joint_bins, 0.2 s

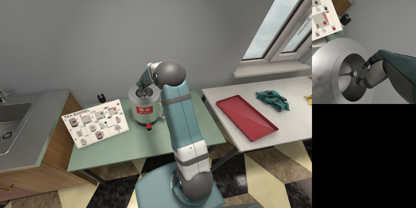R joints -1 41 92 5 -30, 722 6 339, 14 -30 -94, 91 41 1, 19, tips 15 23 124, 15 71 125, 6 43 74. Torso joints 832. Base. Camera 14 148 990, 63 -21 -75, -32 -95 0

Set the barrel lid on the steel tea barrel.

128 118 126 140 128 82 128 126 128 128 130 128 128 128 128 128 128 128 128
